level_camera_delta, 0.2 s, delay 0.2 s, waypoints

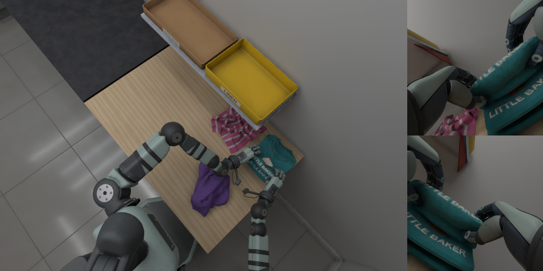R 384 1061 183, 30 68 66, 54 -70 47, 27, tips 12 20 105, 17 59 105, 3 59 105, -10 60 102. L 309 1063 270, 69 68 25, -52 70 -48, 28, tips 13 -19 104, 17 -59 105, 3 -60 105, -11 -60 102. Base. Camera 1963, 5 95 32, 100 -6 0

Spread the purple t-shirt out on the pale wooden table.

R502498502500500501508t500497500i500503500m500504500r500504500 L501498501500500500508t500503500i500496500m500496500r500497500 B500500500
